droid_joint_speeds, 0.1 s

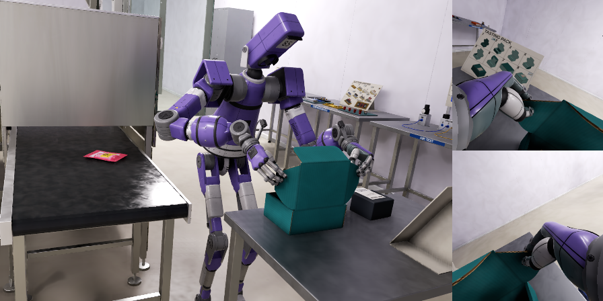R joints 72 53 -55 110 20 -50 120, 625 -167 208, 50 64 -58, 79 -62 0, 0, tips 14 38 124, 22 50 125, 4 55 125, -13 59 122. L joints 48 18 -8 108 19 -64 72, 629 154 205, 49 -65 -58, -80 -59 -1, 0, tips 15 -37 123, 23 -50 125, 7 -53 125, -10 -42 56. Torso joints 435. Base. Camera 1661 -908 612, -86 44 -26, 43 90 9

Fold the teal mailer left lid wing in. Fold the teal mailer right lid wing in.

[-0.17, -0.26, 0.07, 0.31, -0.59, -0.88, 0.54, 1.00, 0.000, 0.000, 0.000, 0.000, 0.000, 0.000, 0.000, 0.000, 0.000, 0.000, 0.000, 0.000, -0.13, -0.42, -0.13, 0.28, -1.04, -0.42, 0.51, 1.00, 0.000, 0.000, 0.000, 0.000, 0.000, 0.000, 0.000, 0.000, 0.000, 0.000, 0.000, 0.000, 0.000, 0.000, 0.000, 0.00]
